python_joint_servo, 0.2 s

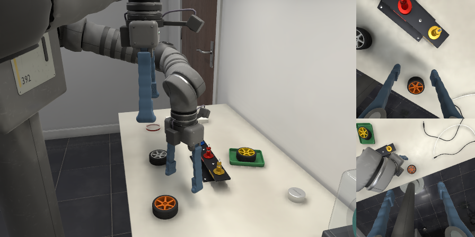R joints 105 40 -84 121 -113 120 -142, 399 -127 298, 0 0 -100, 7 -100 0, 124. L joints 74 12 -88 94 -141 110 -89, 468 -39 60, 0 0 -100, 71 -71 0, 88. Camera 486 -660 491, -5 92 -39, 100 5 0
right.servo_j([1.830, 0.692, -1.464, 2.113, -1.970, 2.093, -2.473])
right.gripper.move(0.124)
left.servo_j([1.294, 0.208, -1.532, 1.643, -2.459, 1.912, -1.546])
left.gripper.move(0.088)

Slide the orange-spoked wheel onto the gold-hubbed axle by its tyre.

right.servo_j([1.853, 0.817, -1.490, 2.147, -1.967, 2.101, -2.570])
left.servo_j([1.288, 0.143, -1.541, 1.646, -2.475, 1.926, -1.475])
